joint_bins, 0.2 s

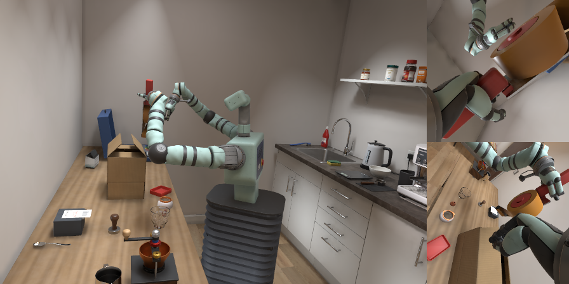R joints 99 50 -42 81 140 -107 5, 505 -79 456, 21 -2 -98, 7 100 0, 0, tips 8 37 101, 18 39 104, 2 43 106. L joints 81 56 -23 103 82 -50 -46, 569 112 592, 98 -17 -2, 17 97 -18, 0, tips 2 -18 103, 16 -27 68, 5 -26 66. Torso joints 267. Base. Camera -233 1557 733, 26 -94 -21, -95 -28 9

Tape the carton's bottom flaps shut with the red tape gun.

129 127 127 128 127 128 129 0 128 128 128 128 128 128 128 128 128 127 130 129 129 130 128 128 2 128 128 128 128 128 128 128 128 128 128 144 95 142
